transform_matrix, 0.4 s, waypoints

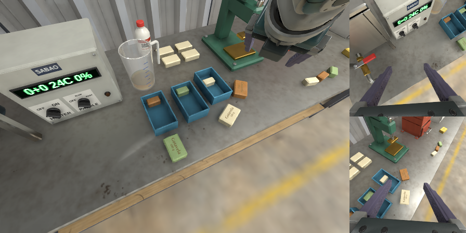R 325 -331 284, 34 -59 -73, -87 -49 0, 80. L 351 316 317, 38 -17 -91, -44 -90 -1, 80. Camera 162 -28 474, 47 -21 -86, -42 -91 0
right matrix: 0.362 -0.869 0.337 0.325 -0.636 -0.494 -0.593 -0.331 0.682 0.001 -0.731 0.284; gripper: 0.080
left matrix: 0.817 -0.437 0.376 0.351 -0.402 -0.899 -0.174 0.316 0.414 -0.009 -0.910 0.317; gripper: 0.080

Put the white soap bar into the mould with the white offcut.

right matrix: 0.361 -0.870 0.337 0.325 -0.635 -0.494 -0.594 -0.331 0.683 0.001 -0.730 0.248
left matrix: 0.817 -0.438 0.375 0.351 -0.402 -0.899 -0.174 0.316 0.413 -0.008 -0.911 0.280
